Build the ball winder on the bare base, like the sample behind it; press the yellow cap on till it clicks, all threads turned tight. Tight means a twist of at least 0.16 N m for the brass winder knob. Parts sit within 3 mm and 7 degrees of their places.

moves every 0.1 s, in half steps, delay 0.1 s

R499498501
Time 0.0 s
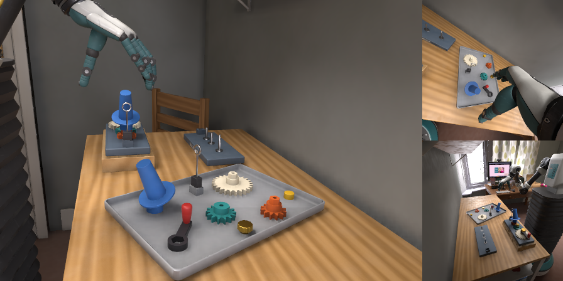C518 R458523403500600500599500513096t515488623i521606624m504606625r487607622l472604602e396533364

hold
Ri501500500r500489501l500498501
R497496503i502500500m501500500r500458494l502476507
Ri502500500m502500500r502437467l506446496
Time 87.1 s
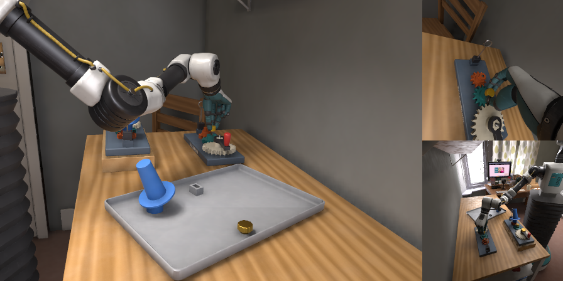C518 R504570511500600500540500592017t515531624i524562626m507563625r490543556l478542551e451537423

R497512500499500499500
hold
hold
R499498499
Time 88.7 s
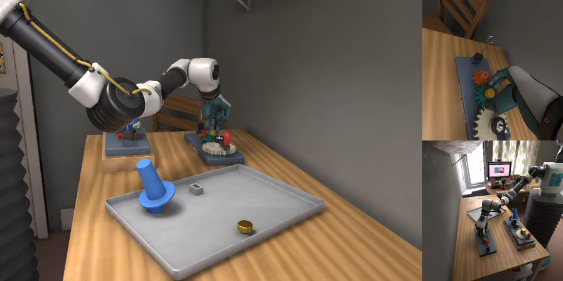C518 R504573511501600499540501592039t515520624i524573626m506573626r490540562l478539557e450538424

R497490497l501499503
R497480494501500501500r500500502
R497474494r500500502
R497472494r500500502l500500501
R498478496r500500502
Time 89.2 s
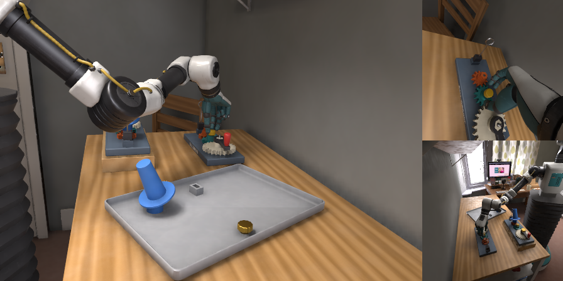C518 R504570510500600499540501592039t515520624i524573626m506573626r490540565l479539559e451536423

hold
hold
hold
hold
R496496499
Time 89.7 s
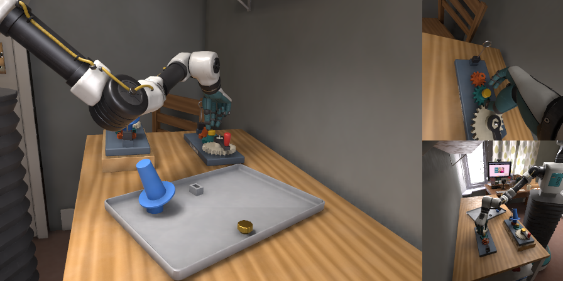C518 R504568510500600499540501592039t515520624i524573626m506573626r490540566l479539560e452536422

Rt500512500i500486500m500487500
R496498499503500500500
Rt500512500i499492499m500488499
Rt500504500i499495499
R499496499t500504500
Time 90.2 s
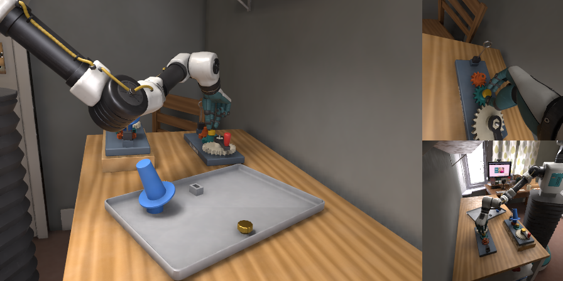C518 R503568510500600500540500592013t516533625i524561625m506560625r490540566l479539560e452536422

Rt500506498i500495499m500496499r500500499l500500499
R499500499t500501499i501500500m500499500r500500499l501500500
R499506499t499500500i500500501r500500501
R497510497i500501501m500502501r500500501
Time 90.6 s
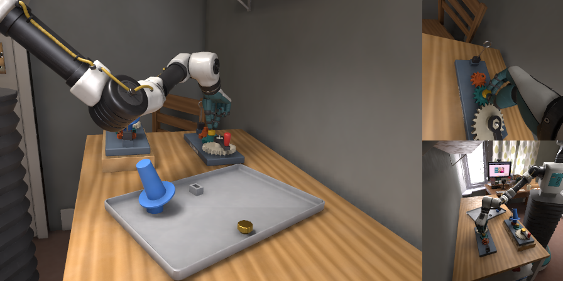C518 R504569510500600500540500592006t516536624i524558625m506557625r490540565l479539559e452536422

R496512499
R496514499
R497520497i500500499
R497524497
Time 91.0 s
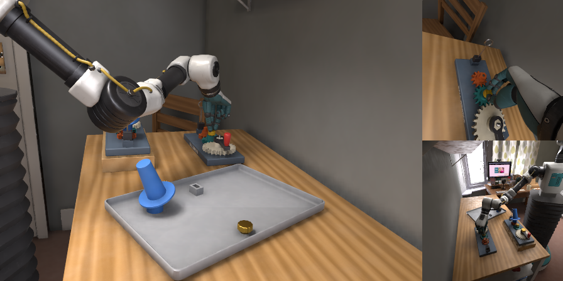C518 R504570511501600501540499592007t515535624i524558626m506556624r490540566l479539560e451537422

R496528496m501503502
R496530496m501504503
R496530496t501502500i500502501
R496530496t501507498i500499500m500502502r500500499l500500499
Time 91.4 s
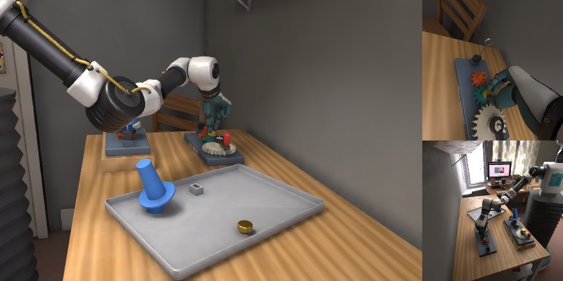C518 R504571511501600502539498592007t515535624i524557625m506555623r490540566l479539560e451537422

Rt501513496i499496499m500499500r500500497l500500497
Rt502515495i499495498m500497500
R496530496r500500497l501500497
Rr500500497
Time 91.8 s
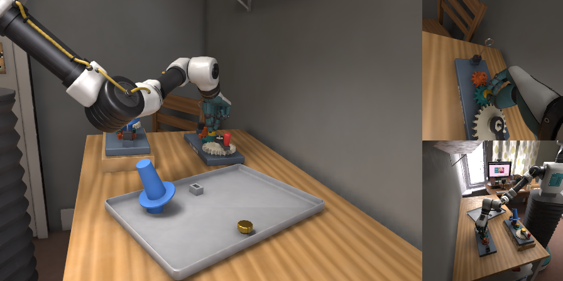C518 R504571511501600502539498592004t515537624i524557625m506554622r490540563l479539557e451537422

Rr500500497l501500498
Rr500500497l500500498
R497526497m500500501
R497514497t501503499i500502500m500507502r500501500l501500500
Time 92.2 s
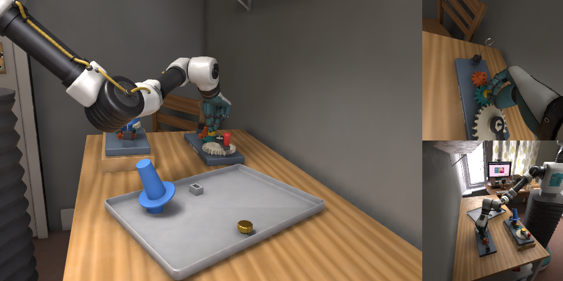C518 R504571511501600502539498592002t515538623i524558625m506553622r490540560l479539554e451537422

R497498497t500486501i501514501m500518503r500501504l500500502
R497484497t500474502i500519501m500522504r500500504l500501504
R496470496499498501500t500472501i500522500m500526503r500499503l500500504
R492462490500488500500t500484500i499512500m500517501r500500502l500500503
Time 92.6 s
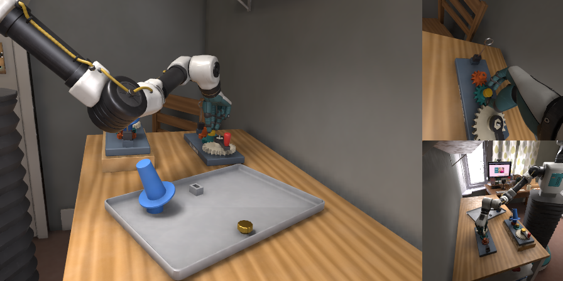C518 R504569510500600500539500592045t515517625i524577626m506576625r490540564l479539558e452536421

R489462479500476500500m500507500r500500502
R486468462500460500500t500499500i500501500
R482474451500446500500
R482478443500438500500
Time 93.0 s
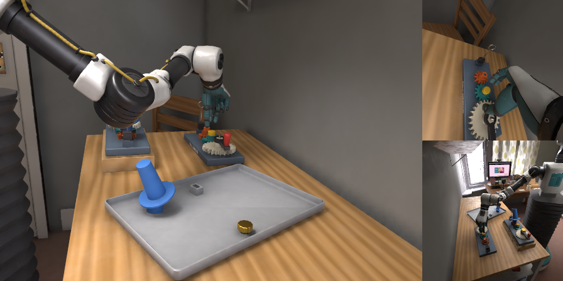C518 R501563504500600500515500599057t515511624i524582625m506583625r491540566l479539559e459529412

R480476441500436500500
R479474443501434501500
R479474443501434501500
R479476443500434500500
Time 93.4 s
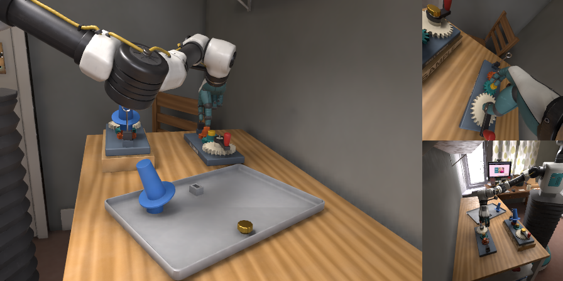C518 R498559493500600500471500596057t515511624i524582625m506583625r491540566l479539559e467516401

R479476440500434500500
R479476440499432501500
R480476441499432501500
R479476443499432501500
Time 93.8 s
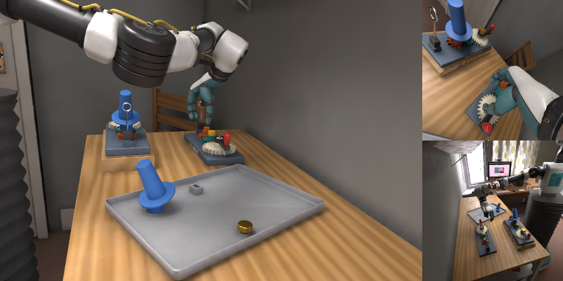C518 R494555481500600500431500573057t515511624i524582625m506583625r491540566l479539559e470508399

R479476440500434500500
R479476443500438500500
R481478447499440501500
R484482455499450501500
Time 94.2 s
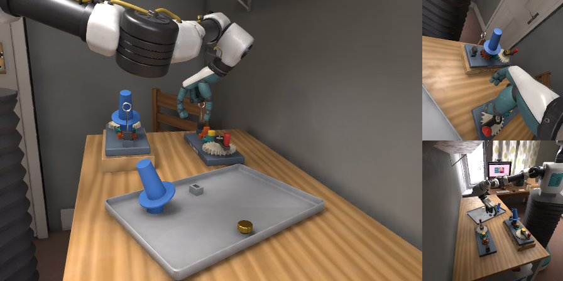C518 R490551470500600500407500537057t515511624i524582625m506583625r491540566l479539559e471504398

R486484465499460501500
R490488475500472500500
R492492485500482500500
hold
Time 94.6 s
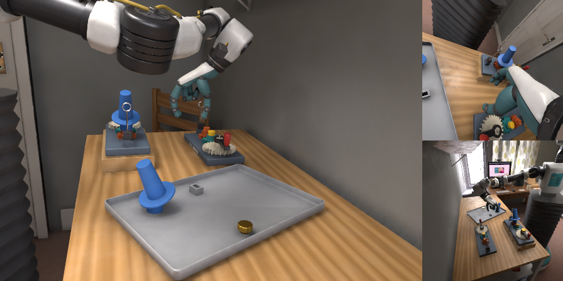C518 R489549465500600501401500516057t515511624i524582625m506583625r491540566l479539559e472503398

R496496496
hold
hold
hold
B501501497
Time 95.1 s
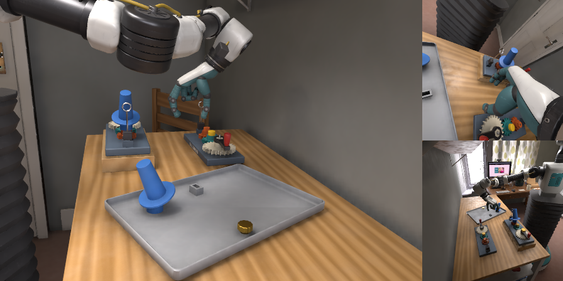C518 R489549465500600500401500515057t515511624i524582625m506583625r491540566l479539559e472503398

B503504488
B506509475
B509514461
B511519450
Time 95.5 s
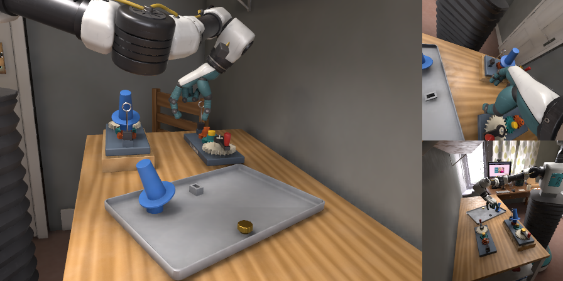C518 R489550458500600500402500522057t515511624i524582625m506583625r491540566l479539559e468502392

B514522440
B516525431
B517527425
B518528421
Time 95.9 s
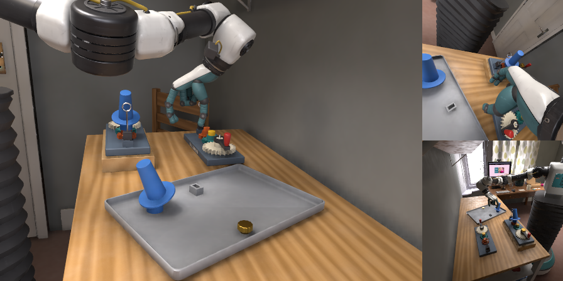C518 R487549439500600500408500540057t515511624i524582625m506583625r491540566l479539559e454502379

B519528421
B518527424
B517526427
B515523434
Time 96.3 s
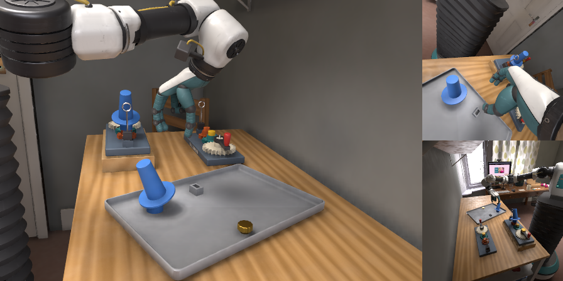C518 R481549419500600500420500559057t515511624i524582625m506583625r491540566l479539559e435503367

B513520443
B511516454
B508512466
B504508479
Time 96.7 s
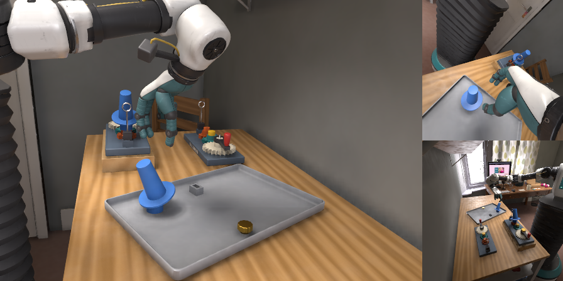C518 R474549406500600500429500570057t515511624i524582625m506583625r491540566l479539559e422503362

hold
hold
hold
hold
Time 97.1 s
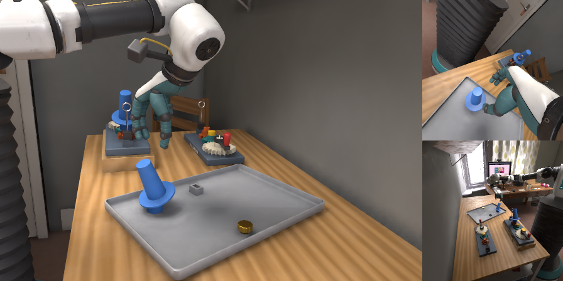C518 R474549405500600500430500571057t515511624i524582625m506583625r491540566l479539559e420503361

hold
R497504503
R497514503
R496526502
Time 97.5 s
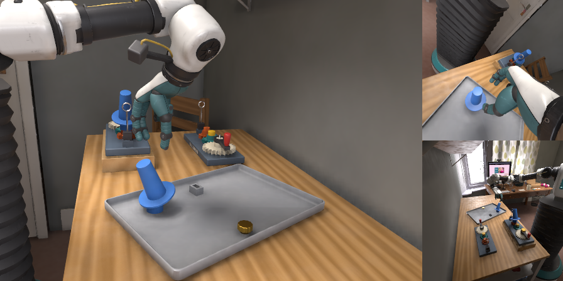C518 R474551405500600500430500571057t515511624i524582625m506583625r491540566l479539559e420504362

R497530500
R499526501
R499516501
hold
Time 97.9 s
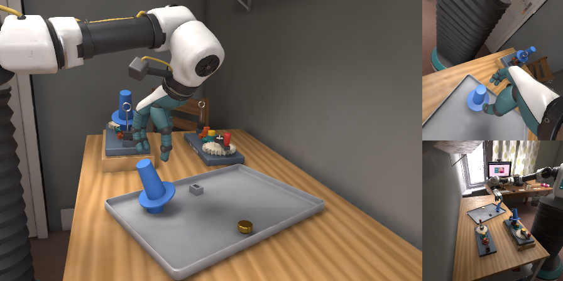C518 R474557405500600500430500571057t515511624i524582625m506583625r491540566l479539559e420508363

hold
hold
R497508500t500504500i500498500m500498500
R497522500t501515499i499493500m500493499r500501498l500500499
R497546503t500506500i500497500m500497500r499500500l500499500
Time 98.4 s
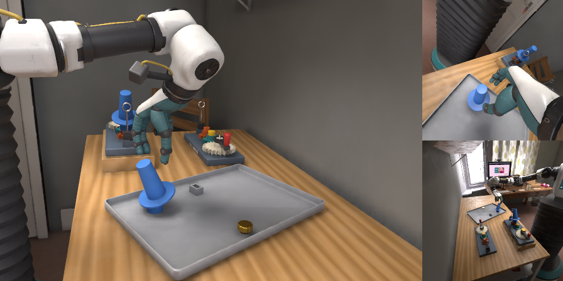C518 R474559405500600500430500571049t515516624i523579625m506580625r491540565l479539559e419509364

R497560503499500499500t500498500l500500501
R497564503l500500501
R499554501i500501500r500500501
R499536501
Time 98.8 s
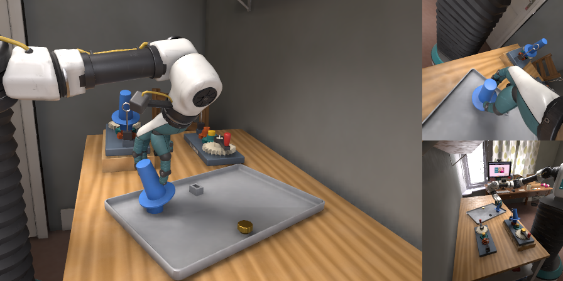C518 R474571406500600500430500571049t515515624i524579625m506579625r490540566l478539560e418518368

R499522501
hold
hold
R497496500
